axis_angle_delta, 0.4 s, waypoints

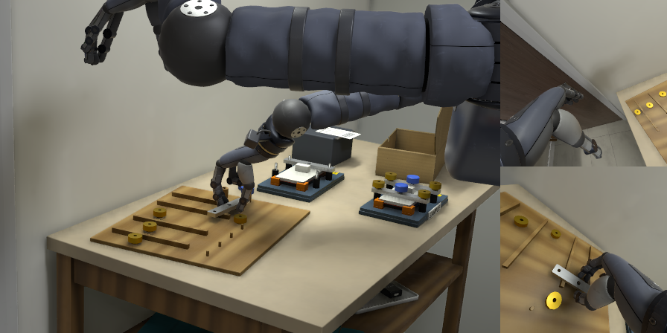R 552 -345 29, 4 -1 -100, 96 -27 4, 26, tips 15 26 125, 23 68 126, 6 68 125, -10 40 66, -21 39 60. L 611 -3 357, 0 0 -100, -100 0 0, 96, tips 15 12 123, 21 -106 124, 4 -106 125, -13 -107 122, -28 -104 102. Base. Camera 72 1142 578, 28 -92 -29, -95 -30 6

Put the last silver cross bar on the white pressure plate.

right position: 0.0 0.0 0.0; gripper: 0.3; thumb: 0.0 0.7 0.0; index: 0.0 -1.0 0.0; middle: 0.0 -0.8 0.0; ring: 0.0 0.0 0.0; little: 0.1 0.0 -0.1
left position: 0.0 0.0 0.0
base: 0.0 0.0 0.0
